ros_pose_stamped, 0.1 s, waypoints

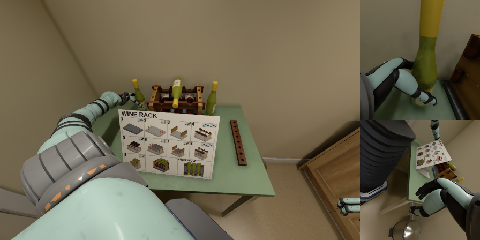R 417 -257 191, 0 1 -100, -12 99 1, 28, tips 13 19 104, 19 60 105, 5 59 106. L 398 714 91, 61 -41 -68, -55 -84 1, 76, tips 13 5 105, 20 -84 106, 6 -83 106. Base. Head 42 46. Camera 65 55 639, 50 46 -73, 67 -75 -2
right_pose: {position: {x: 0.4170, y: -0.2567, z: 0.1907}, orientation: {x: -0.062, y: 0.998, z: 0.003, w: 0.002}}
right_gripper: {position: 0.0280}
right_thumb: {thumb_x: 0.0127, thumb_y: 0.0191, thumb_z: 0.1044}
right_index: {index_x: 0.0195, index_y: 0.0597, index_z: 0.1050}
right_middle: {middle_x: 0.0054, middle_y: 0.0595, middle_z: 0.1056}
left_pose: {position: {x: 0.3982, y: 0.7136, z: 0.0914}, orientation: {x: 0.878, y: -0.259, z: 0.384, w: 0.118}}
left_gripper: {position: 0.0758}
left_thumb: {thumb_x: 0.0130, thumb_y: 0.0049, thumb_z: 0.1047}
left_index: {index_x: 0.0201, index_y: -0.0838, index_z: 0.1057}
left_middle: {middle_x: 0.0056, middle_y: -0.0830, middle_z: 0.1056}
base: {forward: 0.0000, left: 0.0000, turn_left: 0.000}
head: {pan: 0.728, tilt: 0.800}

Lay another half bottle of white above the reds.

right_pose: {position: {x: 0.4166, y: -0.2569, z: 0.1909}, orientation: {x: -0.063, y: 0.998, z: 0.003, w: 0.005}}
right_gripper: {position: 0.0292}
right_thumb: {thumb_x: 0.0121, thumb_y: 0.0179, thumb_z: 0.1042}
right_index: {index_x: 0.0195, index_y: 0.0597, index_z: 0.1054}
right_middle: {middle_x: 0.0045, middle_y: 0.0600, middle_z: 0.1056}
left_pose: {position: {x: 0.3978, y: 0.7146, z: 0.0903}, orientation: {x: 0.880, y: -0.261, z: 0.381, w: 0.112}}
left_gripper: {position: 0.0744}
left_thumb: {thumb_x: 0.0131, thumb_y: 0.0029, thumb_z: 0.1047}
left_index: {index_x: 0.0201, index_y: -0.0818, index_z: 0.1057}
left_middle: {middle_x: 0.0056, middle_y: -0.0812, middle_z: 0.1056}
base: {forward: -0.0003, left: 0.0004, turn_left: 0.000}
head: {pan: 0.715, tilt: 0.800}
